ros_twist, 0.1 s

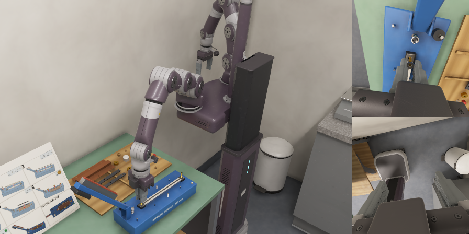R 303 -278 253, 0 0 -100, 0 -100 0, 94. L -64 634 112, 0 -1 -100, 100 -6 0, 14. Base. Camera -810 1409 1127, 52 -68 -51, -77 -63 5

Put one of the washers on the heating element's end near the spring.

right_twist: {linear: {x: 0.000, y: 0.000, z: 0.000}, angular: {x: 0.00, y: 0.00, z: 0.00}}
right_gripper: {position: 0.094}
left_twist: {linear: {x: 0.001, y: 0.001, z: -0.020}, angular: {x: 0.00, y: 0.00, z: 0.00}}
left_gripper: {position: 0.012}
cmd_vel: {linear: {x: 0.000, y: 0.000}, angular: {z: 0.00}}
